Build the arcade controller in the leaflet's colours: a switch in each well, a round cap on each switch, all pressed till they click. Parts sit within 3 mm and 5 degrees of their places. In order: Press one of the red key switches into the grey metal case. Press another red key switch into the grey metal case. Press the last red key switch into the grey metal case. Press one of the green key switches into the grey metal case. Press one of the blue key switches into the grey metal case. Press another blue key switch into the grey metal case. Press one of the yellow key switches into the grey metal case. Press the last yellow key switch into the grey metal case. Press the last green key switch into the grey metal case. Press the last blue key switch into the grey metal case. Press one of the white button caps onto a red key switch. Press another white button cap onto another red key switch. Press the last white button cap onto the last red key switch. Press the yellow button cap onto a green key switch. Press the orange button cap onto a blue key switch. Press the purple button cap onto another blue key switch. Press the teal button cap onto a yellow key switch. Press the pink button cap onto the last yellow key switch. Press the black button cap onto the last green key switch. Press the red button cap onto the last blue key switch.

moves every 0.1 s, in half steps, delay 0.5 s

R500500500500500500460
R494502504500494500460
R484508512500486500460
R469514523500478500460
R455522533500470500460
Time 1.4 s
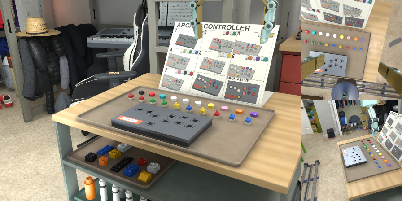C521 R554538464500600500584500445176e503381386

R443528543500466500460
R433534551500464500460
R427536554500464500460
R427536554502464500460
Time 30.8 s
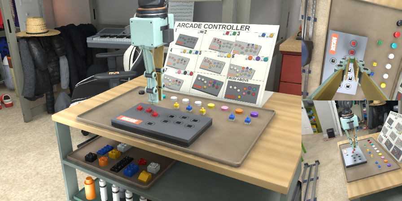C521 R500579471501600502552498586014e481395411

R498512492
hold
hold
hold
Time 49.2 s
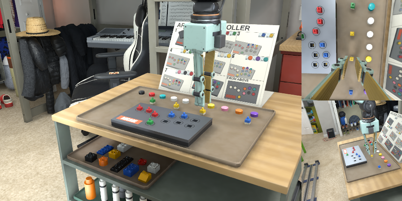C521 R540586481499600500565501576027e505412413

R500524500
R500520500
R500516500
R500510498
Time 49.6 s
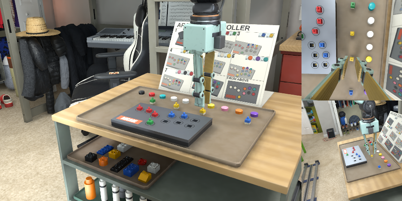C521 R540587481500600500565500576027e505412414

hold
R500500500
hold
R500502500500500500473
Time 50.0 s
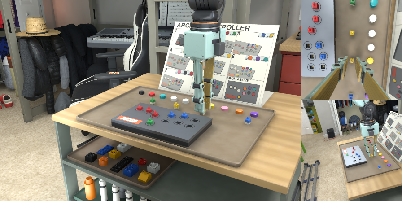C521 R540592481500600500565500576027e506415415

hold
hold
hold
hold
hold
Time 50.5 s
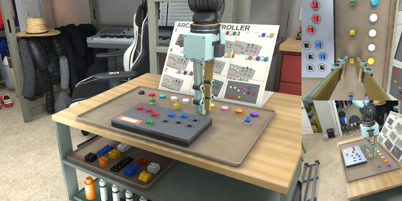C521 R540593481500600500565500576027e506416416

hold
hold
R500486500
R498472498
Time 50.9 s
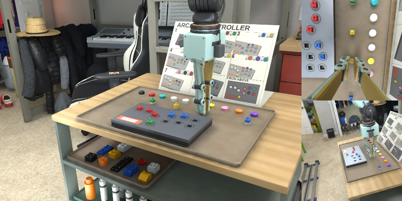C521 R540593481500600500565500576014e506416416

R494452488500496500500
R489442472500494500500
R479448444498492500500
R472466423498492500500
R472488421498492502500
R473498429496492502500
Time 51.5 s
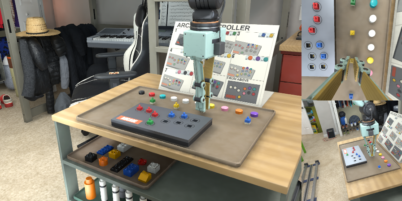C521 R540590481500600500565500576014e505414415

R479512448494494502500
R487514466496496502500
R494514482496496502500
R496510492
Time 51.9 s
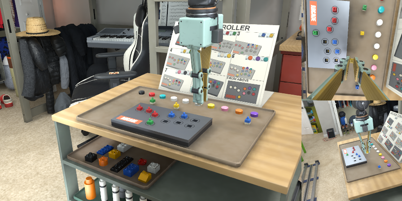C521 R535580470501600502560498580014e502400407

R498506498
hold
hold
hold
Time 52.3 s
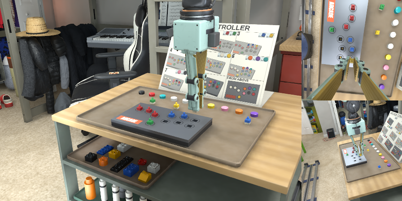C521 R531581458501600501557499582014e501396403

R500508502
R500516502
R500522500
R500520500
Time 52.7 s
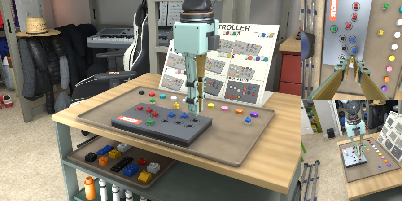C521 R530583457500600500556500583014e502397404

R500518500502500500500
R500514500
R500512500
R500514500
R500514502
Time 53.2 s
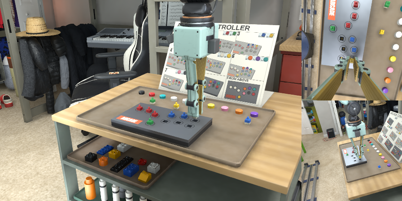C521 R530586457500600499556501583014e502399405

R500516500
hold
hold
R500508500
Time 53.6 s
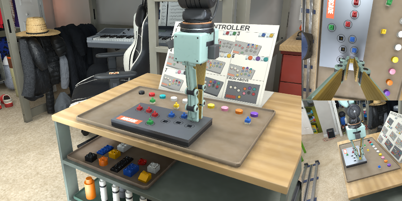C521 R530589457500600500556500583014e503401406

R500502500500500500510
R500500500500500500508
hold
hold
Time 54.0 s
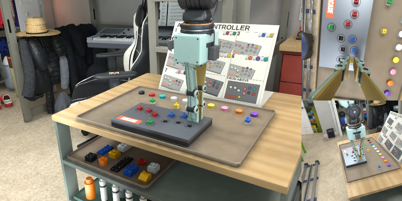C521 R530589457500600500556500583014e504402407

R500496500
R500486500
R498474504
R491464524
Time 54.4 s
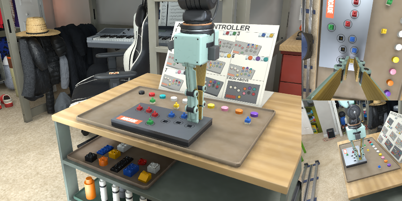C521 R530590457500600500556500583021e503401407

R485466548500500500505
R478478572
R472492589
R468500597
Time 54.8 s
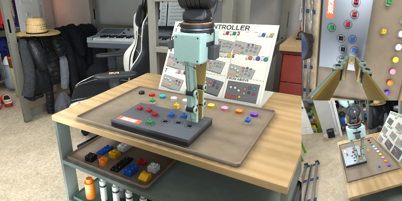C521 R530588457500600500556500583022e503401406

R470502595
R474506585
R478512572
R483518550
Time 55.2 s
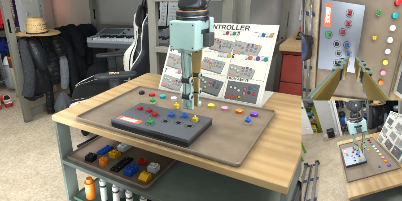C521 R527581466500600500556500583024e498399407

R491522532504498500500
R496520514
R498514506
hold
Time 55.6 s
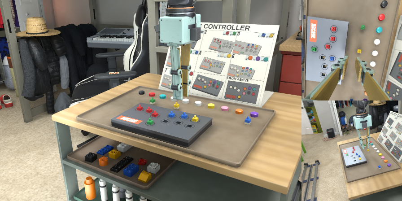C521 R521582487500600499556501583027e492408416

hold
hold
R502508500
R502518500
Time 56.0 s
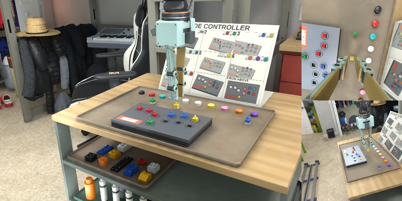C521 R519586495500600499555501583027e491414421

R500524500
R500524500
R500520500
R500516500
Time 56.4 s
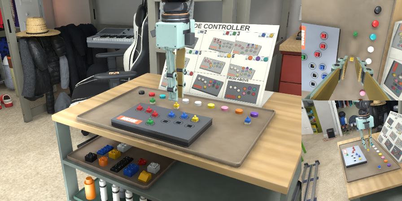C521 R519586495500600500555500583027e491414421

R500508500
R500506500
hold
R500500500500500500473
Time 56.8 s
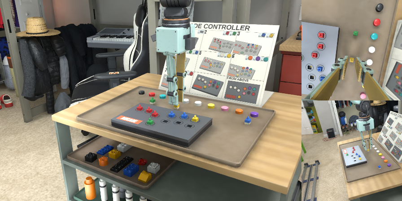C521 R519591495500600500555500583027e492417423

hold
hold
hold
hold
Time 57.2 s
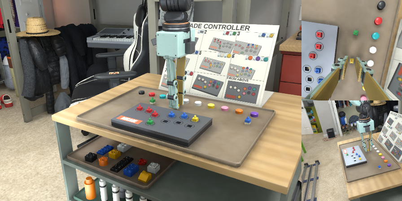C521 R519593495500600500555500583027e492419424

hold
hold
hold
R500486500
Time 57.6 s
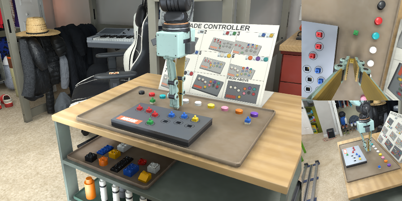C521 R519593495500600500555500583014e492419424

R500470498
R496450486
R491442468
R481450438
R476468413
R474488399
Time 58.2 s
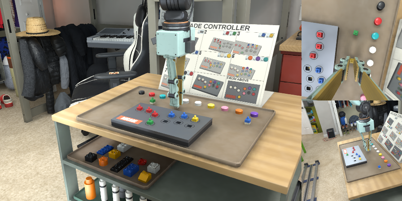C521 R519591495500600500555500583014e492418423

R472496397
R476502409
R480504424
R485510442
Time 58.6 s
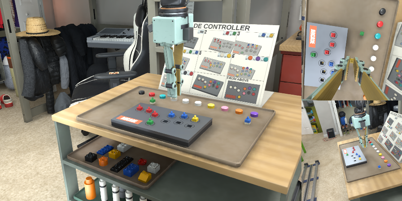C521 R516581485500600502555498583014e489406416

R491514462
R494514480
R498512492
R500506498498502500500
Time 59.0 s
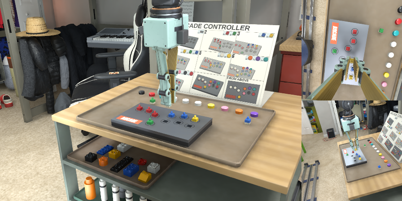C521 R510580465501600502555498583014e488394408

hold
hold
R500510500
R500518500
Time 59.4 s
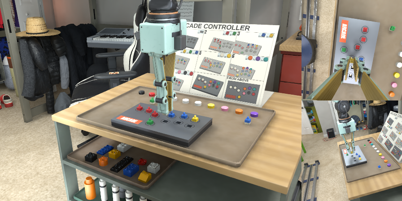C521 R508582457500600500555500583014e488393406

R500522502
R500518500
R500516500
R500514500
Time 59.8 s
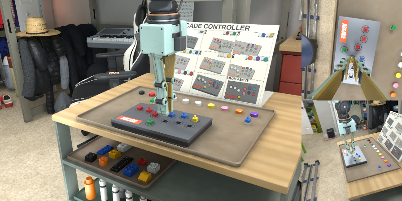C521 R508583457500600500556500583014e488393407

R500514500
R500514500
R500514500
R500516500
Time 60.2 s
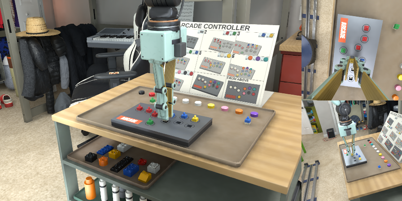C521 R508587457500600499556501583014e489396409

R500516500500500500500
hold
hold
R500508500
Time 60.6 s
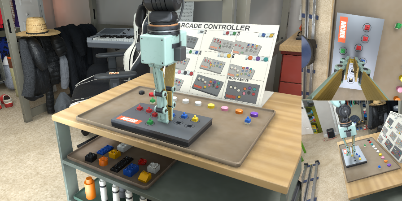C521 R508589457500600500556500583014e489398411

R500502500500500500510
R500500500500500500508
hold
hold
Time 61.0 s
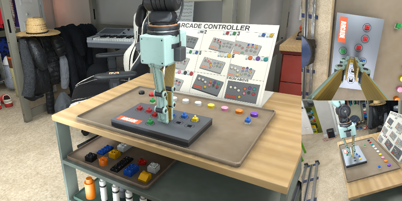C521 R508589457500600500556500583014e489398411

R500496500
R500486500
R500474504
R495466526
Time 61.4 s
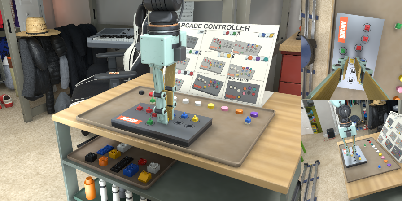C521 R508589457500600500556500583023e489398410

R489466552500500500505
R482478576498502500500
R480492594500504500500
R478500604500506500500
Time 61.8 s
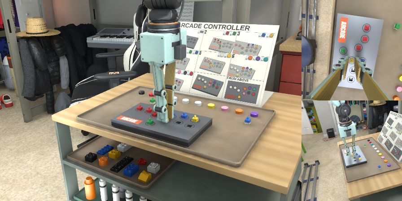C521 R508587457500600500556500583022e489397410

R478500604502508500500
R478502604502508500500
R480504602504506500500
R480506592504506500500
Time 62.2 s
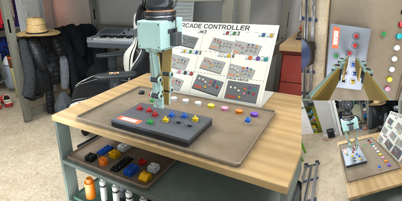C521 R505581470500600500557500582027e485396410

R484510576504506500500
R489518554506506500500
R493524534
R496520516504502500500
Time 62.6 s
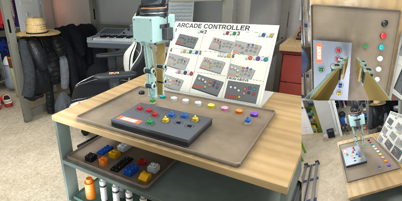C521 R501581493500600498561502579027e480406419

R498514504504502500500
R500506500
hold
hold
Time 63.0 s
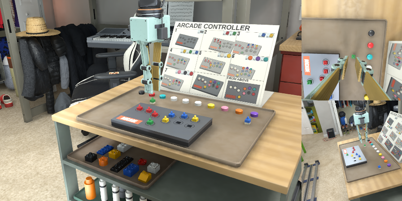C521 R498584507500600498565502576027e477416427

hold
R500508500
R502518500
R502524500
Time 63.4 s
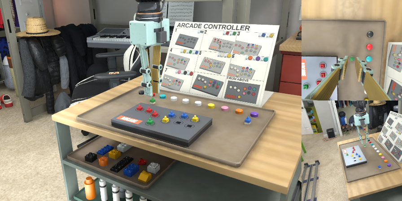C521 R498586509500600500565500576027e477418428

R500524500
R500522500
R500516500
R500508500
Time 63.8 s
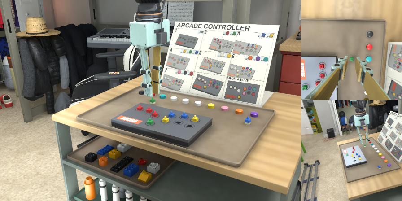C521 R498587509500600500565500576027e477418428

R500504500
hold
hold
R500500500500500500473
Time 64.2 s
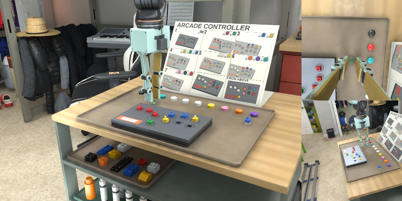C521 R498592509500600500565500576027e478422430

hold
hold
hold
hold
hold
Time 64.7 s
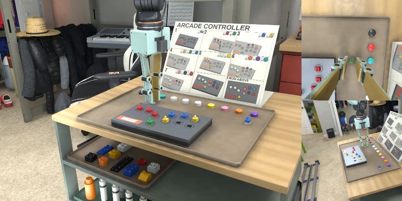C521 R498593509500600500565500576027e478423430

hold
hold
R500486500
R500472498
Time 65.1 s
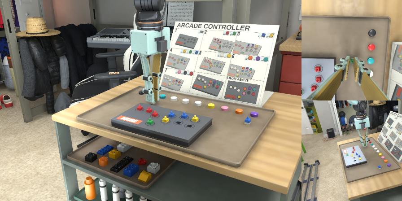C521 R498593509500600500565500576014e478423430

R504452486500498500500
R511444472498496500500
R519448448498494500500
R528466425
R532484411498496500500
R534494407496496502500
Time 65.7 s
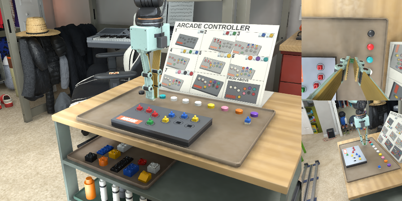C521 R498589508500600501565500576014e478420429

R534500407496496502500
R536502407494496500500
R534500409496496500500
R534502411496496500500
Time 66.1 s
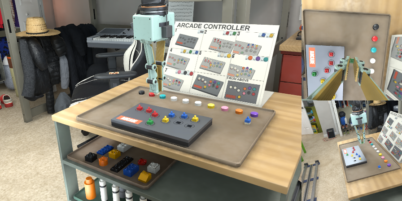C521 R503580495500600502562498578014e479408421

R532502419496494500500
R525504431
R519510448496496500500
R513512466
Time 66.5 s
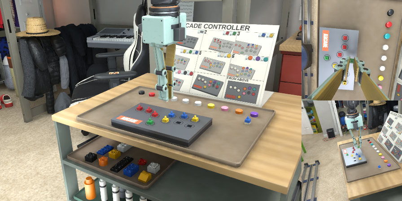C521 R510579475500600502560499580014e486398412

R506514484496498498500
R502512494
hold
hold
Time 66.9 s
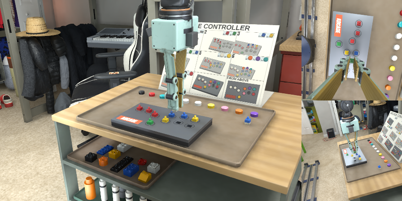C521 R516580458499600502557499582014e492393405

hold
R500508502
R500518502
R500522500
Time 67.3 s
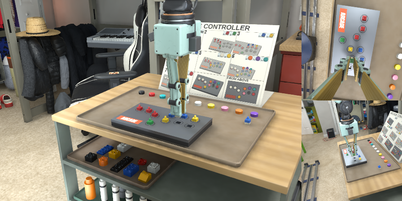C521 R517583454500600500556500583014e494393404

R500520500
R500516500502500500500
R500514500
R500514498
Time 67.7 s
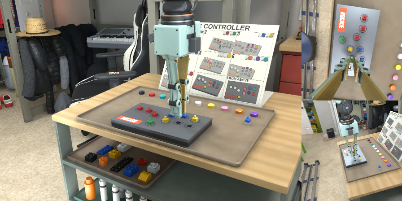C521 R517584454500600500556500583014e494394405

R500516500
R500514500
R500514500
R500516500
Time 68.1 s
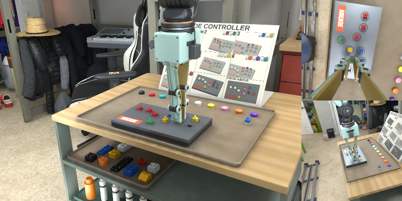C521 R517588454500600500556500583014e495397407

hold
hold
R500508500
R500500500500500500510
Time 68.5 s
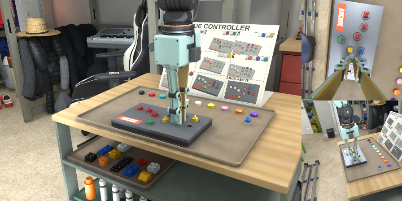C521 R517589454500600500556500583014e496399408

R500498500500500500508
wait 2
R500498500
R500486500
R504474502
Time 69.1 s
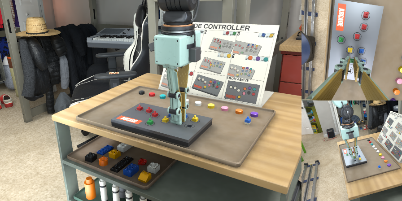C521 R517589454500600500556500583014e496398408

R526464505
R552466507500500500505
R580478508
R598492512
